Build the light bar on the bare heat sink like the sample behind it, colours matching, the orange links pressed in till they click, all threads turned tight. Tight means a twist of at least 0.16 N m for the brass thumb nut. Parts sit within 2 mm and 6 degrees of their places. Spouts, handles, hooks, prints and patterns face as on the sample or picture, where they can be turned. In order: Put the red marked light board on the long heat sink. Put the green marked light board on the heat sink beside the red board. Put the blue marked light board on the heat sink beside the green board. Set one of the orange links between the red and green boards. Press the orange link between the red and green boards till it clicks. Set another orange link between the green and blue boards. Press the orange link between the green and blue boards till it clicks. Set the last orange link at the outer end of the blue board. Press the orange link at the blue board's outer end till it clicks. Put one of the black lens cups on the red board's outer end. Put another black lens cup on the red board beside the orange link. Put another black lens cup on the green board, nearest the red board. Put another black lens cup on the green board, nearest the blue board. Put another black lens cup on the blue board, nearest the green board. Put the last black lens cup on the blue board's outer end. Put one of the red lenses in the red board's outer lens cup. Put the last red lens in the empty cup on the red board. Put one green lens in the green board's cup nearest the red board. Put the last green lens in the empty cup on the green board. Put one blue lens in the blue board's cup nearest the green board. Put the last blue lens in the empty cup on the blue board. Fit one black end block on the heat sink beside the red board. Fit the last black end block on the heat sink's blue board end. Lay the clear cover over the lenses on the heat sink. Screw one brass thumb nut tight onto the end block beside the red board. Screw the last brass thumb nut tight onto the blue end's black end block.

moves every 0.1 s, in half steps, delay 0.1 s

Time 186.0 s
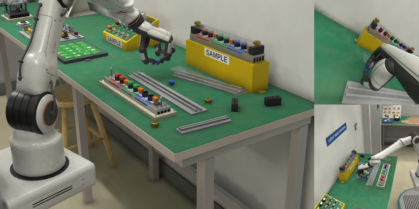C523 R497662719503600502596496527007t524545654i526584656m509562594r486558584l470558576e427567616

R483486390497500500500m500501497r500501497l500501497
R484486388m500502498r499502498
R484486388
R483486390
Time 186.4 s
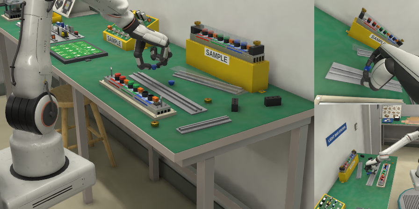C523 R494659696504600502596496528007t524545654i526584656m509563590r486560580l469559573e420558597

R483486390
R485486391
R485488391
R483494390
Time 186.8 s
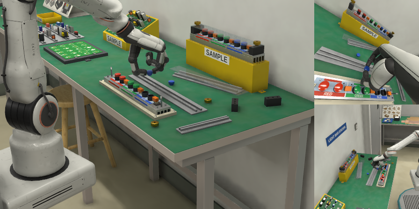C523 R490656672504600502596496528007t524545654i526584656m509563590r486560580l469560573e410554576

R485502396
R487510410
R490520437
R495524464
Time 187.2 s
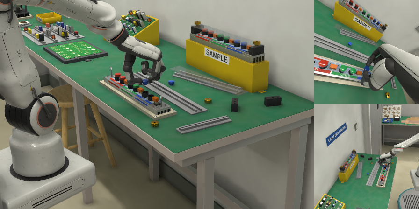C523 R486657651504600502596496528007t524545654i526584656m509563590r486560580l469560573e399556559

R499516484
hold
hold
hold
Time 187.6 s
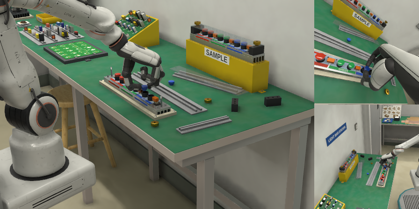C523 R486660648503600501596497528007t524545654i526584656m509564590r486560580l469560573e397557557

hold
R502500501
hold
hold
R500500500
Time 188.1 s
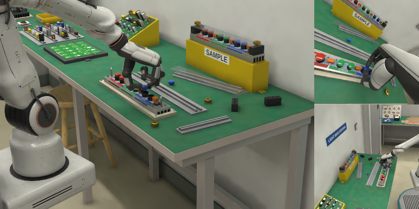C523 R486660649503600500596497528007t524545654i526584656m509563590r486560580l469560573e397557558

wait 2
R501504498500500497500
R503508500
R503512500
R501512498
